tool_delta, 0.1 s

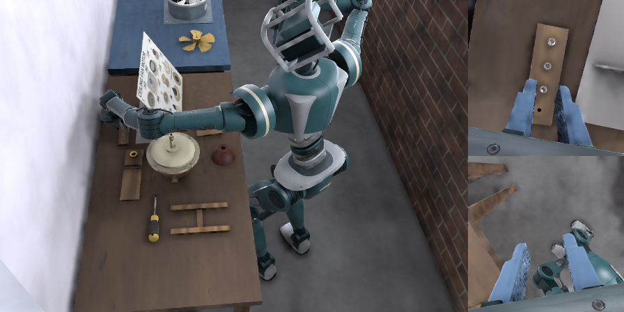R 236 1141 1637, -1 100 0, 100 1 -5, 36. L -429 1304 1249, -1 95 30, 100 -2 9, 21. Base. Camera 1371, 2 76 64, 100 -3 0

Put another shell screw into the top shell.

L499500502500500500500 B500500500
